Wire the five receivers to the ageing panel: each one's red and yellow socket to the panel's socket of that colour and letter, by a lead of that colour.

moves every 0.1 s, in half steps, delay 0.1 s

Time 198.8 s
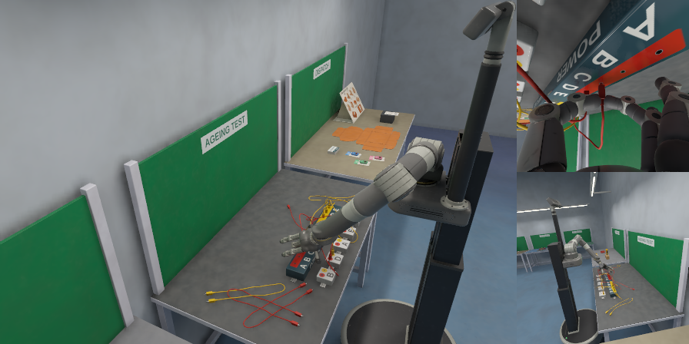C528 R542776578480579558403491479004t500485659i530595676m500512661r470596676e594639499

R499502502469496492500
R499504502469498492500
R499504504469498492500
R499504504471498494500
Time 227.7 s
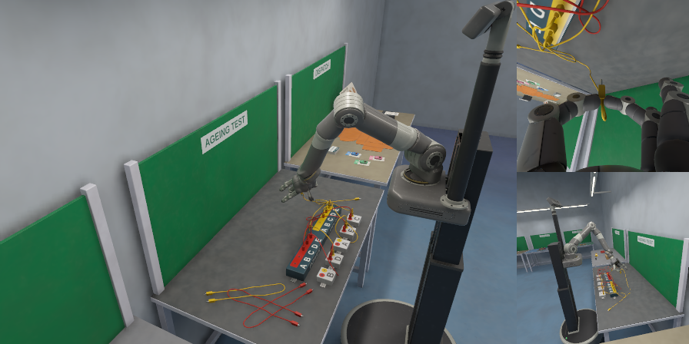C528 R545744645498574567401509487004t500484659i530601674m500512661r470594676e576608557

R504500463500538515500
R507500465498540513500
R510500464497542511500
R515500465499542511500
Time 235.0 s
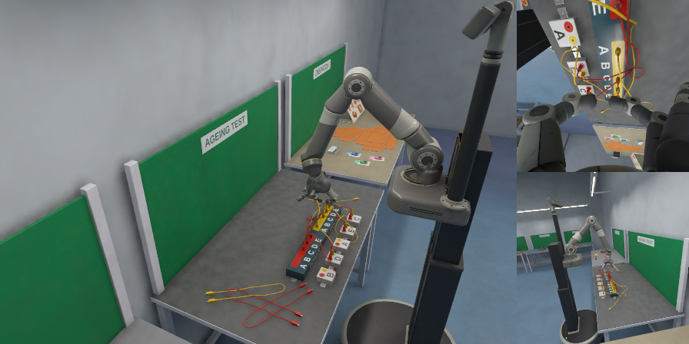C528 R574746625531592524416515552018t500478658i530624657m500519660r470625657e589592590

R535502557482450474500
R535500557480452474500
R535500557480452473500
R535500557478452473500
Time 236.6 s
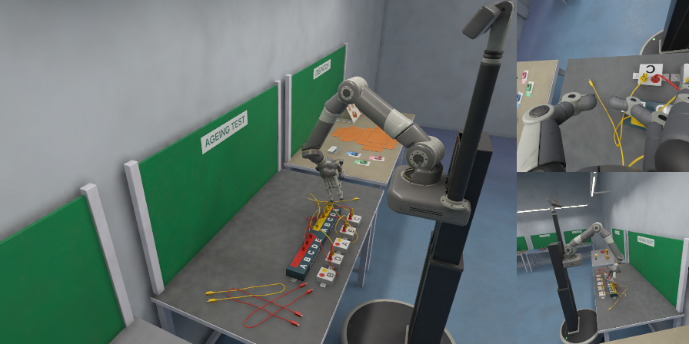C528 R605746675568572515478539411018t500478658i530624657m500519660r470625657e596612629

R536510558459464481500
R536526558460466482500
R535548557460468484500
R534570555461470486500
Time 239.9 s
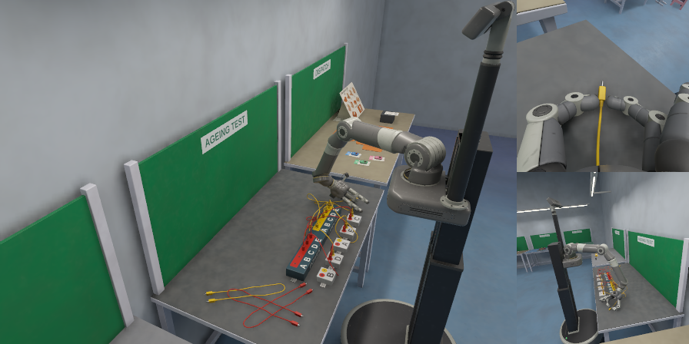C528 R631793700577563511526485405009t500483658i530624657m500515660r470625657e602663651

Rt500503500m500495500
Rt500499500m500499500
Rt500502498i500499501m500496497r500497502
Ri500498502r500496504
Rt500504498i500497503m500495497r500495505
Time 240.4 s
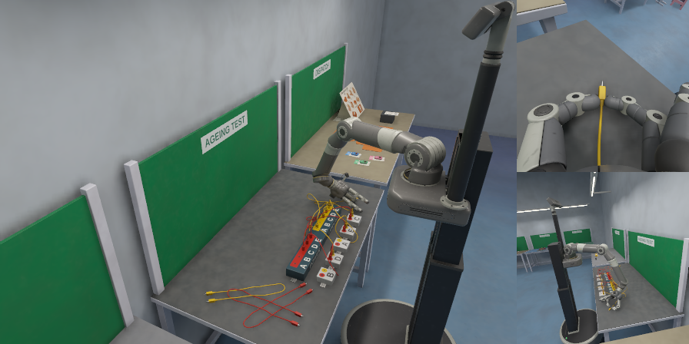C528 R631793700577563511526485405006t500483658i530624658m500512660r470623658e602663651

Ri500497503m500495498r500495504
R500498500t500504498i500497503m500494497r500497502
R500494500i500497502m500493497r500499501
R500488500t500505497i500498502m500492496r500501499
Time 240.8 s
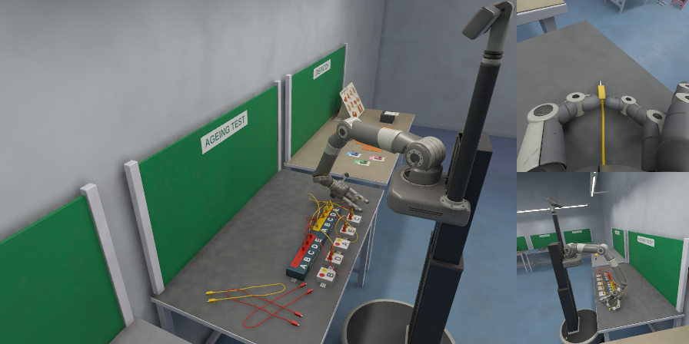C528 R631793700577563511526485405005t500484658i530620661m500512660r470616664e602663651

R500480500i500498501m500492496
R500472500t500506497i500495503m500491496r500501499
R500470500i500496503m500490495r500497502
R499480498t500507496i500493505m500489494r500495504
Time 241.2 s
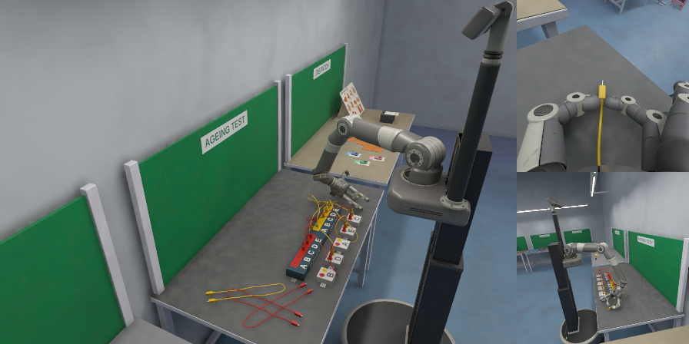C528 R631788700576563511526485405005t500484658i530615664m500512660r470618663e602657650

hold
R500500500t500509495i500494504m500488493r500495503
Rm500487493r500498501
Ri500497502m500486492r500498501
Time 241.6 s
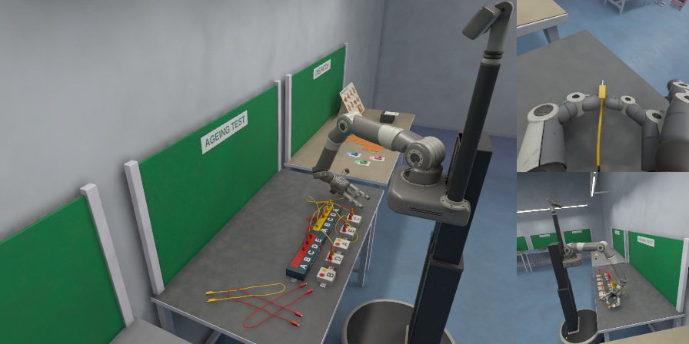C528 R631786700577563511526485405005t500484658i530610668m500512660r470612667e602656650

Rt500510495i500497502r500496503
R500498500t500510494i500496502m500485491r500494503
R500490500t500511494i500496502m500484491r500494503
R499478498t500511493i500495503m500483490r500496502
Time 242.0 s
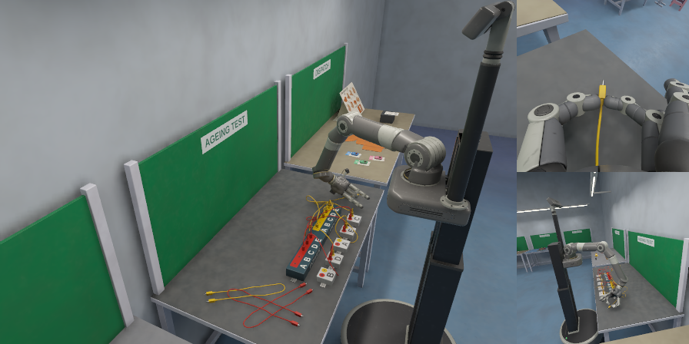C528 R631786700577563511526485405004t500484659i530606671m500512660r470607670e602656650

R497458497i500494503r500493504
R491436496501498502500i500493504r500493504
R472420489499492504500m500484490r500492504e500414485
R450412479498484507500i500495502m500485491e497402474
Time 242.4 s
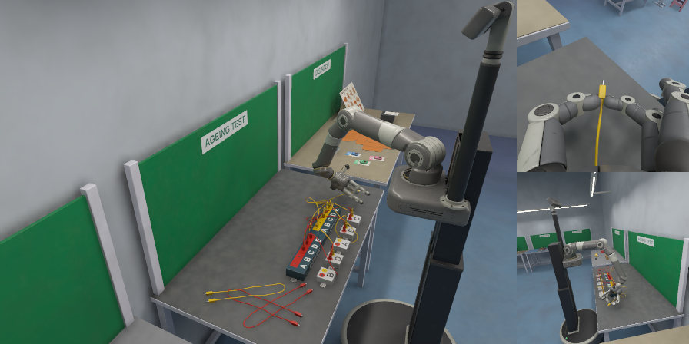C528 R629775699576564513528486405004t500484659i530599674m500511660r470600674e602642648

R424406468496478509500t500510493r500496502
R404406457495472512500
R394412451496468516500t500510494
R396424449497468520500
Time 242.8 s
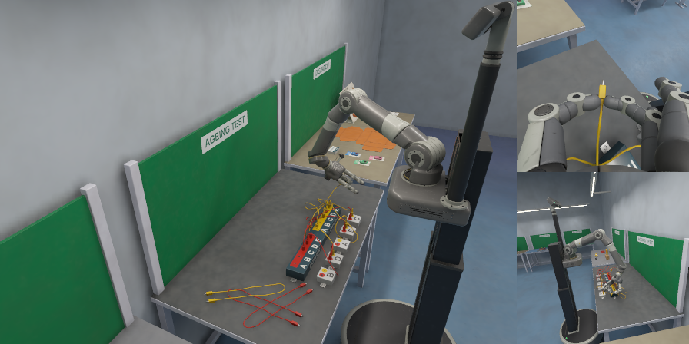C528 R611755692566571525547487413004t500484659i530595676m500512660r470595676e600618637

R402442449496470522500
R407460450496472522500m500486492
R411480451496472522500
R417494451494474523500e511466480
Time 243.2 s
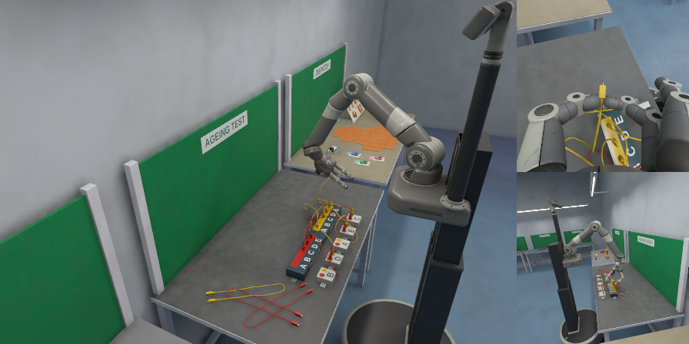C528 R589744681546581536568495427004t500484659i530595676m500512660r470595676e601603626

R425500451494476523500e515472487
R432500453493478525500e515474487
R438500451493480525500e517474487
R444498450492480523500
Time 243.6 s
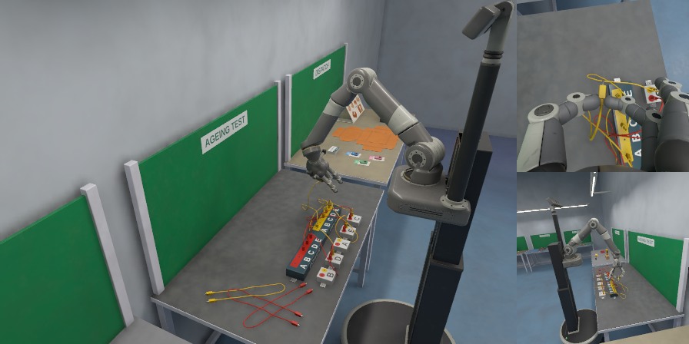C528 R572744670524589539580505440004t500484659i530595676m500512660r470595676e604597623

R450498450490480524500
R457500452490482522500
R463500452490484522500
R467500451487486520500
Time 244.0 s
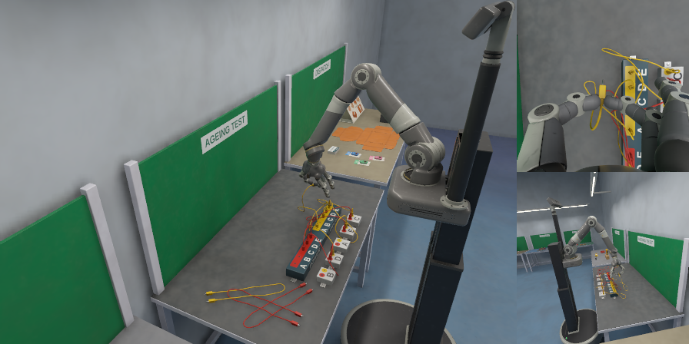C528 R561744659504594535586515451004t500484659i530595676m500512660r470595676e607593621

R474500451485486519500
R480500454485488519500
R487500454485488519500
R492500450484490517500
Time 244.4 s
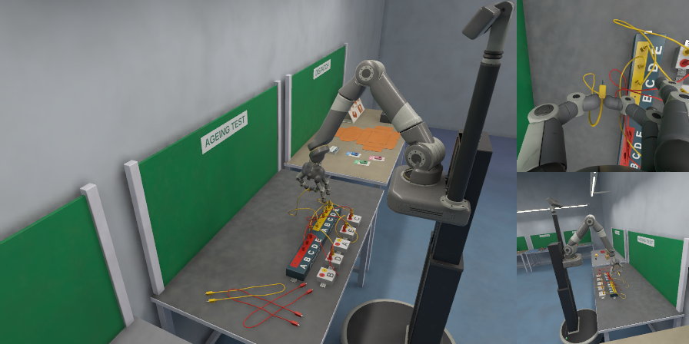C528 R555744648487596525588523458004t500484659i530595676m500512660r470595676e611590621

R500500450484492515500
R505500451481494514500
R511500453479496514500
R518502453479496512500
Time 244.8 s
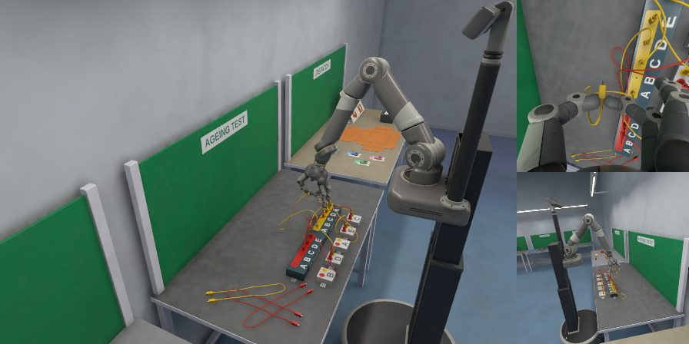C528 R555744636475596511587527460004t500484659i530595676m500512660r470595676e616588621

R525504451478498510500
R528504452478500510500e543506535
R529502456478502510500e528500517
R531502462479502506500e512498505
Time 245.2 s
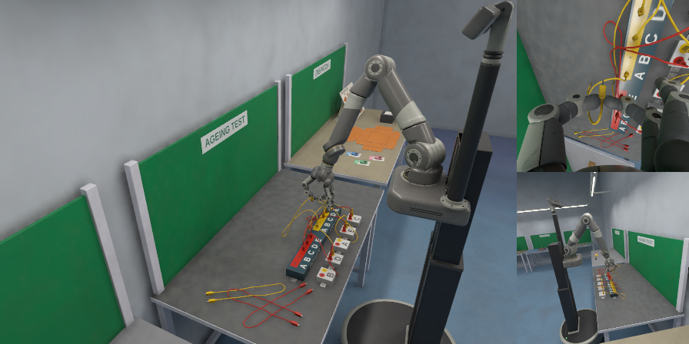C528 R560744626467594496585528456004t500484659i530595676m500512660r470595676e623588626

R531504462478504504500e507498504
R540504459474508505500e518502513
R551504454473512506500e530508525
R563514451468516505500
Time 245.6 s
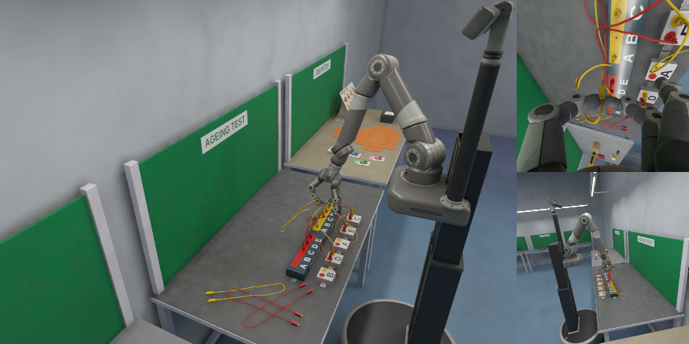C528 R568744617463591481582523447004t500484659i530595676m500512660r470595676e627588629

R567528450466520506500
R568548453464524506500
R566568456464528504500
R556586463471526502500e495614583
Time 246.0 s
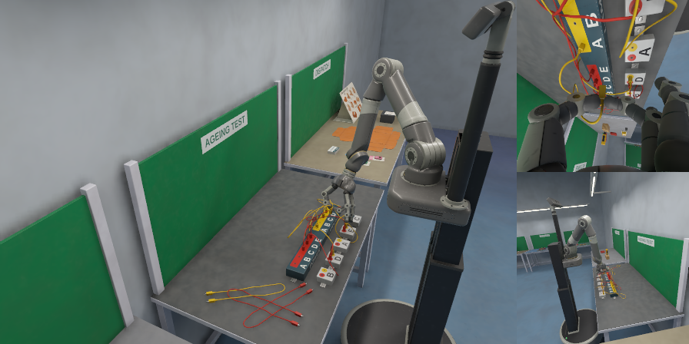C528 R582752606455582466570510430004t500484659i530595676m500512660r470595676e636602646

R542596473480518502500e457616560
R525590485490510501500e458604543
R511572495496504499500
R506548500m500485491
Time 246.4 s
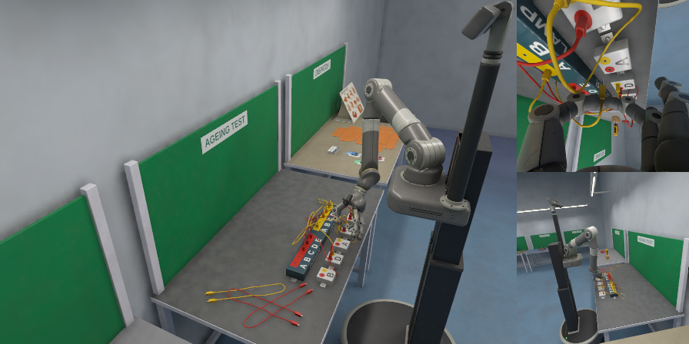C528 R590771601449577461561501421004t500484659i530595676m500512660r470595676e629625657

R502530499
hold
R500504500
hold
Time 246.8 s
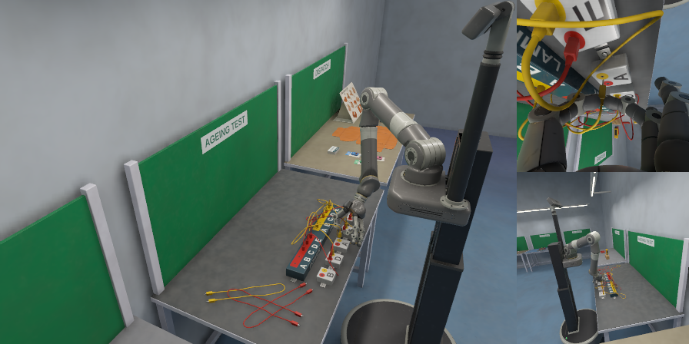C528 R590776600449577461561500421004t500484659i530595676m500511660r470595676e628629658

hold
hold
R501502502501496504500
R501504502502494508500
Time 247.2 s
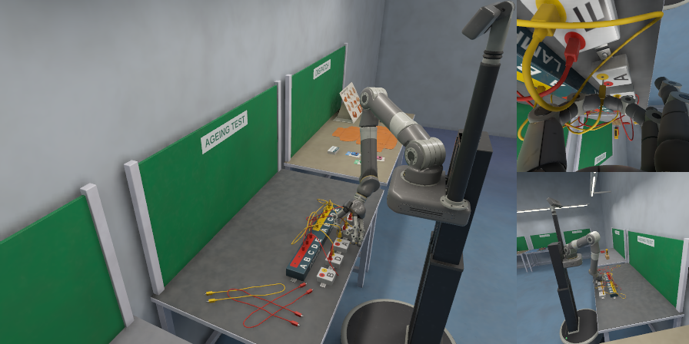C528 R590777601449576461562501422004t500484659i530595676m500511660r470595676e628630658

R501504502502496506500
R500504500
R500506500
R500506500
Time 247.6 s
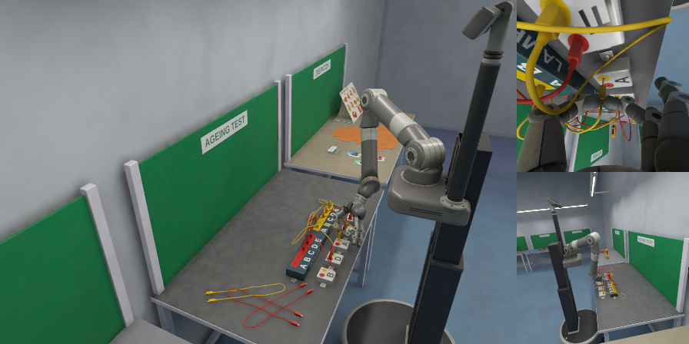C528 R590778601448575460563503423004t500484659i530595676m500511660r470595676e629632659

R500506500
hold
R500502500
hold
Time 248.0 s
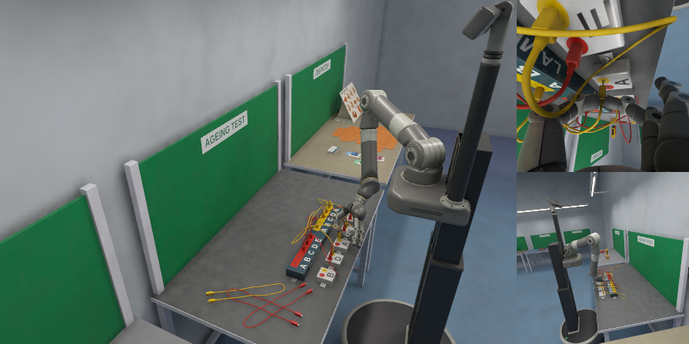C528 R590779601448575460563503423004t500484659i530595676m500511660r470595676e628633659

hold
R500504500502498499500t500512493m500482490
R498506499505498496500t500515490m500477485
R498504499511500488500t500516490
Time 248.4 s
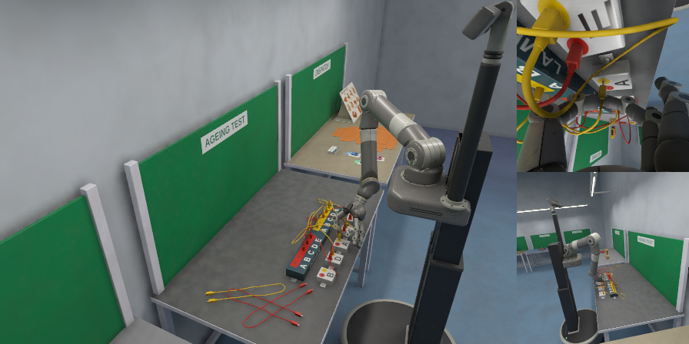C528 R590779601449577461564504423004t500484659i530595676m500511660r470595676e627632659

R497502497519500478500
R496502495521500473500m500476485
R497502497521502473500
R498502499523502472500
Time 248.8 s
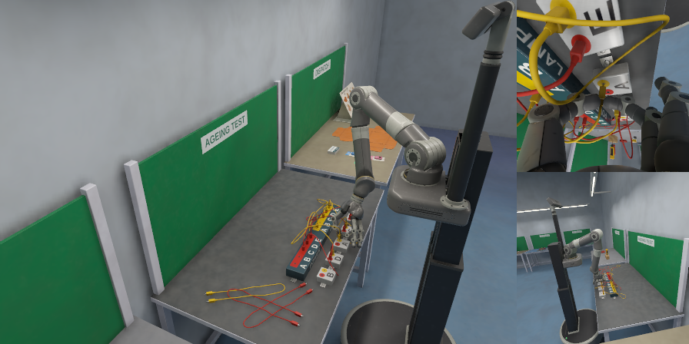C528 R590780601463589473565504424004t500484659i530595676m500511660r470595676e609623647

R499502498521502473500
R497504497514502483500
R499508498
R502512501
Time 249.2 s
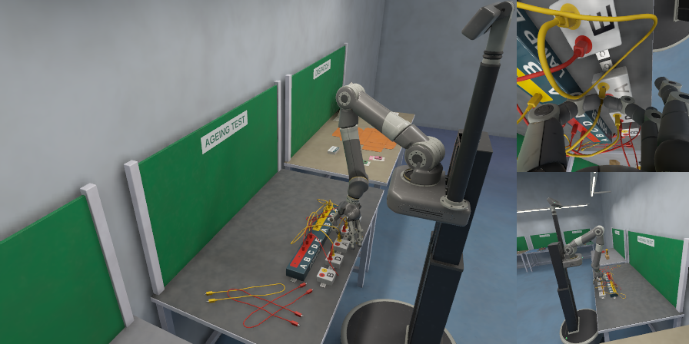C528 R590780601473595483564504424004t500484659i530595676m500511660r470595676e595619633

R502516499
R499518498
R499520498
R499520498
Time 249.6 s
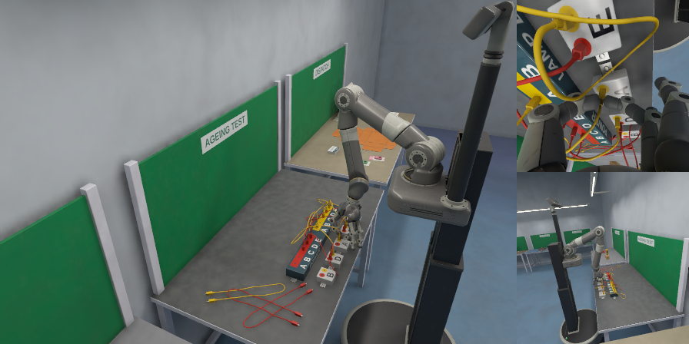C528 R590782601474595483564504424004t500484659i530595676m500511660r470595676e594621633

R498522499
hold
hold
hold
R498512501
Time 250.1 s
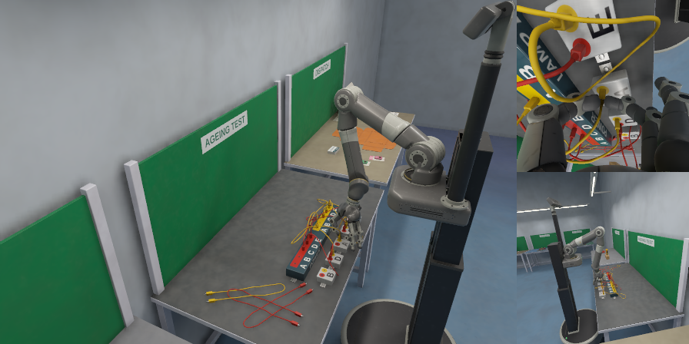C528 R590782601473595483564505424005t500484657i530595676m500512659r470595676e593621633

R498506501
R498502501t500511494i500507497m500483490r500508496
R498500501t500502498i500517491m500497497r500519490e506502507
R498498501t500495500i500523487m500506500r500523486
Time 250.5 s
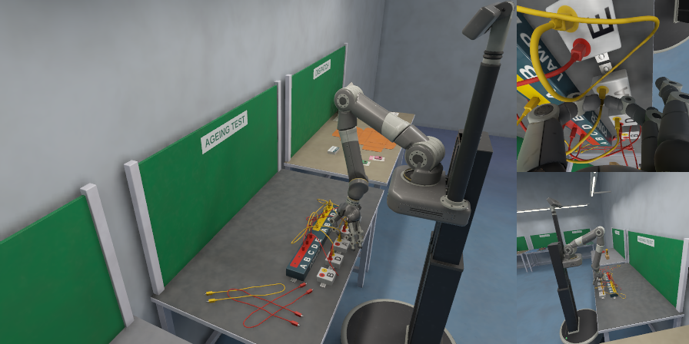C528 R590782601474595483564504424005t500484658i530601673m500512660r470602673e594621633

R500494500t500494500i500520487m500508500r500520486
R502484501t500493500i500515489m500509500r500512490
R503472503t500496500i500508493m500505500r500510492
R496454514t500499500r500509492
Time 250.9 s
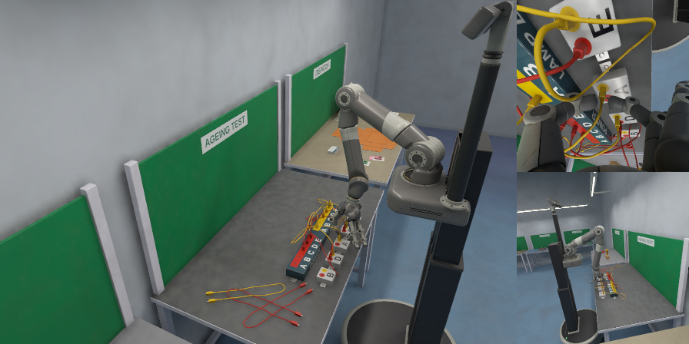C528 R590778601474595483564504423018t500478658i530622659m500520660r470619662e596617633

R484438525i500503497r500505496
R466428541i500504496m500499500r500502498
R456426548
R467444537
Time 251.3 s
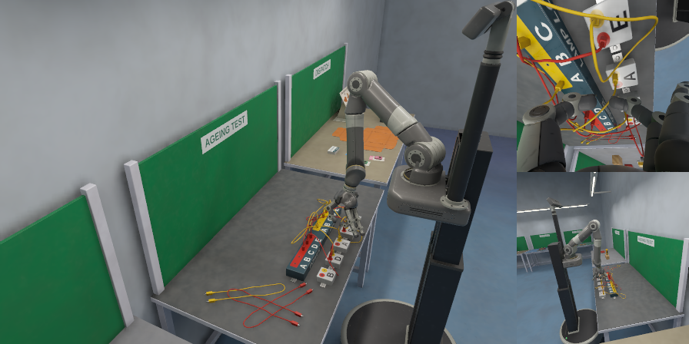C528 R584763609474595483564504423018t500478658i530622660m500520660r470623659e611600632

R488466516i500505496r500503497
R496466501
R494454495498502501500i500503497
R486448487498508501500
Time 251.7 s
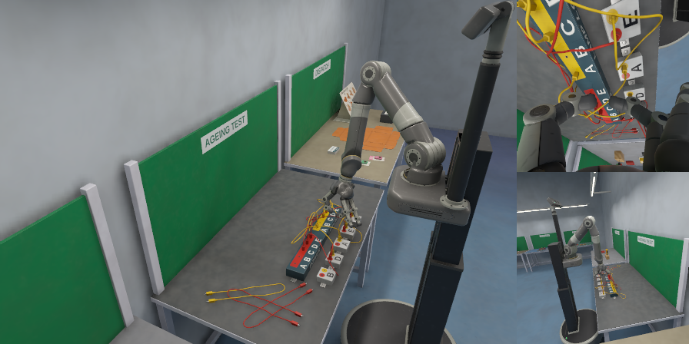C528 R581754610474595483564504423018t500478658i530625657m500519660r470622659e622593631

R474452481498514501500
R455468467496520501500
R439482455494528502500
R431492449490536503500
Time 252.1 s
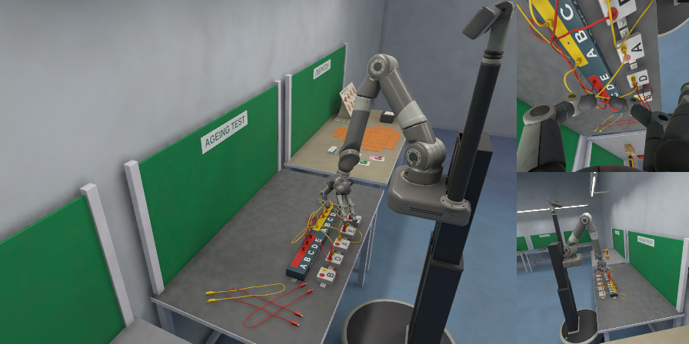C528 R572746604471595485551502414018t500478658i530625657m500519660r470622659e620586622

R429498448489540505500e440502457
R429502448489542505500e442508458
R427500448487544504500e447510459
R426500446485544504500e452512464
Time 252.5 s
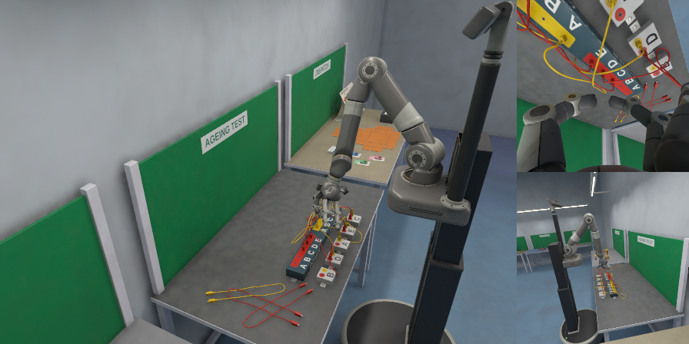C528 R556746592464592487520494402018t500478658i530625657m500519660r470622659e607588613

R428500446483546505500
R428500446481548506500
R428500446479548506500
R428500446479548506500
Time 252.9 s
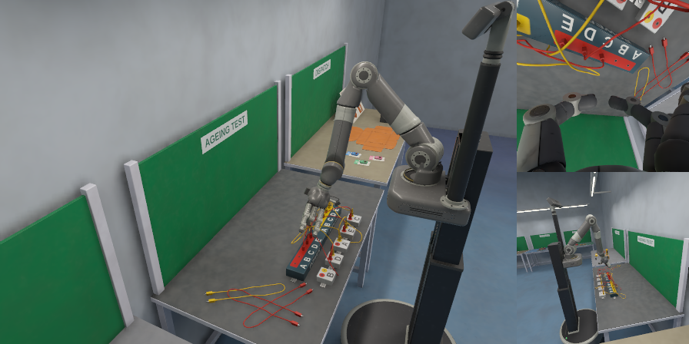C528 R540746580457589489485480403018t500478658i530625657m500519660r470622659e598591605

R427500448476550505500
R427500448474552505500
R427500448473552506500e467530493
R429500448470552504500
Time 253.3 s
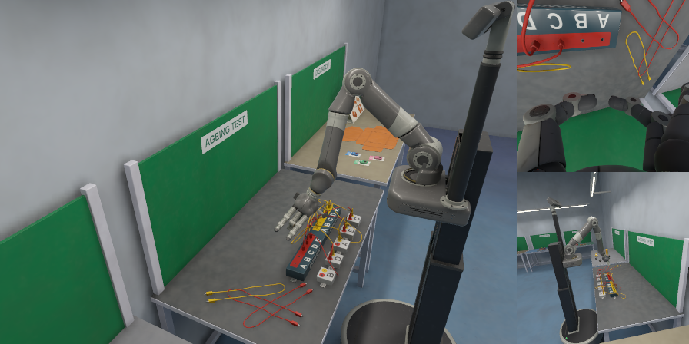C528 R524746568450586491450462422018t500478658i530625657m500519660r470622659e589596600

R429500448468552505500
R429500448468552505500
R427500448468552503500
R427500448466554504500
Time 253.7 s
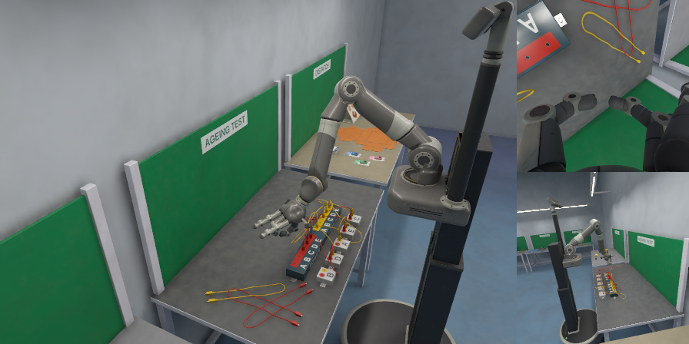C528 R508746557444583492426446460018t500478658i530625657m500519660r470622659e582604597

R429500448464554506500e465550502
R429500448462554507500e467556507
R427500448460554505500e468558503
R427500448460552505500e468560499
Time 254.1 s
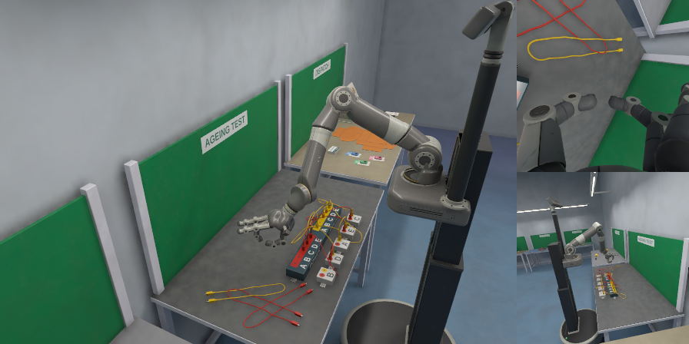C528 R492747545439579493421440510018t500478658i530625656m500519660r470622659e575615596

R429500448459552508500
R429504448457554508500
R429508448457554508500
R428526446455552509500e466598491
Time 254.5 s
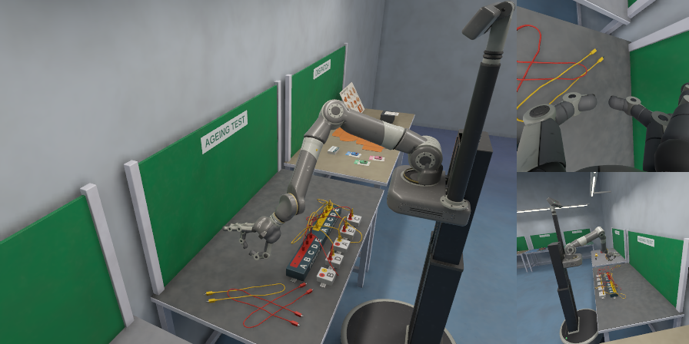C528 R476747533433574495438448559018t500478658i530625656m500519660r470622659e567629593

R428546446453550511500
R432568453451548512500
R437584456454542513500
R450596464462534513500
